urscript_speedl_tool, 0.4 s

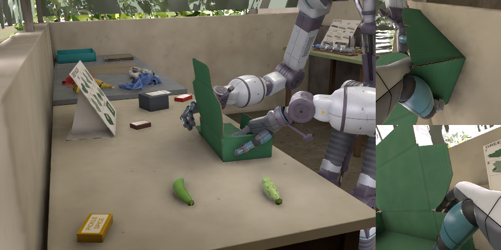R 38 456 1540, 4 54 -84, -88 -38 -28, 74, tips 10 4 150, 30 99 155, 6 99 155. L 150 468 1293, -77 55 -31, 31 -10 -95, 4, tips 21 -47 151, 30 -71 152, 6 -72 152. Base. Camera 1285, -1 28 96, 100 3 0

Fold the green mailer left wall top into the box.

speedl(in_tool([-0.001, 0.001, 0.001, -0.02, 0.00, 0.00]), a=5) # right
rq_move(96) # right
set_thumb([0.037, 0.021, 0.005]) # right
set_index([0.000, 0.000, 0.000]) # right
set_middle([0.000, 0.000, 0.000]) # right
speedl(in_tool([0.000, -0.001, -0.001, 0.00, -0.01, 0.00]), a=5) # left
rq_move(255) # left
set_thumb([0.000, 0.000, 0.000]) # left
set_index([0.000, 0.000, 0.000]) # left
set_middle([0.000, 0.000, 0.000]) # left
set_base([0.000, 0.000, 0.000])
